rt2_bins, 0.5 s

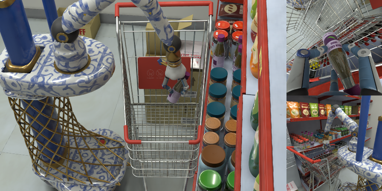R 515 34 333, 10 0 -100, 90 43 9, 42, tips 0 -27 145, 29 15 147, -24 14 146. Base. Camera 669 -1261 1593, -17 69 -70, 98 19 -5

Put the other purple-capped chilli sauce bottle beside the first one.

0 155 145 199 145 95 174 206 128 128 128 128 128 128 128 128 128 128 128 128
